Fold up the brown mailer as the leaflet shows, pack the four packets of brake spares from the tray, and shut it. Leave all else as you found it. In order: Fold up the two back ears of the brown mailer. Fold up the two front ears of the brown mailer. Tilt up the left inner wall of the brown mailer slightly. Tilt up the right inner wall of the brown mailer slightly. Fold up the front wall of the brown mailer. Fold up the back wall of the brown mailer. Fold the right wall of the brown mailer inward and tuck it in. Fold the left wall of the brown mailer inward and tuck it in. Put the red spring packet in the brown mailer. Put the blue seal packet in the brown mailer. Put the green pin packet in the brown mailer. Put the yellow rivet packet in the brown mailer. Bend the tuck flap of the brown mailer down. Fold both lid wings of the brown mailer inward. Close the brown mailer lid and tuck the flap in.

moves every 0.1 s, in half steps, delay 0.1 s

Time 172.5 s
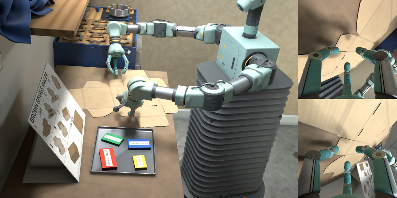C531 R478727676515576436517435426049t500467647i528517647m472516646e533689745 L496727597486575564407467518050t500533647i528484647m472484647e574679547

R507508490 L501506513
R507500487 L500500514
R504488487 L500488514
R504476487 L500476511
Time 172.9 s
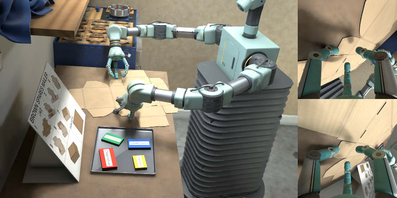C531 R478729675515576436517435426049t500467646i528517647m472516646e533689745 L496729599485575564407467518050t500533647i529483647m472484647e574679548

R506462486 L500460514
R508450483 L500448517
R510438473t500504500 L497438528i496503499
R512434462t500505499 L496436541i494504499
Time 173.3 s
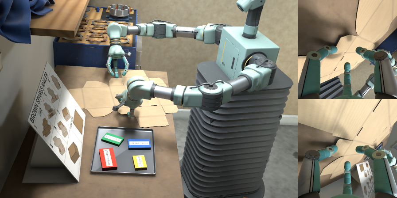C531 R478725673514576437517435426052t500463647i528516647m472516646e532687744 L495725600485576564407467517053t500533647i533481647m472484647e574677548

R517440446t500506499 L493440555i493505499
R518452433t500508499 L491452567i492506499
R521472422t500507499 L488472578i493505499
R521492416 L485490581
